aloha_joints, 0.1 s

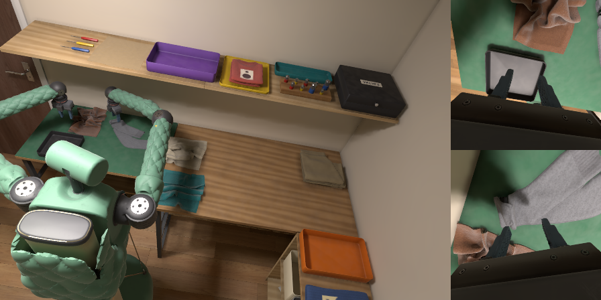R joints 99 1 -111 62 108 -76 102, 909 185 92, 0 0 -100, -70 -72 0, 60. L joints 98 65 -93 106 94 -93 40, 744 426 192, 0 0 -100, -1 -100 0, 48. Torso joints 572. Base. Camera -589 -500 1547, 68 -5 -73, 9 -99 15
[1.712, 1.135, -1.619, 1.845, 1.636, -1.626, 0.698, 0.44, 1.733, 0.012, -1.934, 1.087, 1.879, -1.324, 1.780, 0.55, 0.572, 0.000, 0.000, 0.000]

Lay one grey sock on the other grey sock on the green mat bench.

[1.712, 1.134, -1.619, 1.844, 1.636, -1.626, 0.698, 0.44, 1.735, 0.016, -1.935, 1.096, 1.881, -1.325, 1.857, 0.55, 0.572, 0.000, 0.000, 0.000]
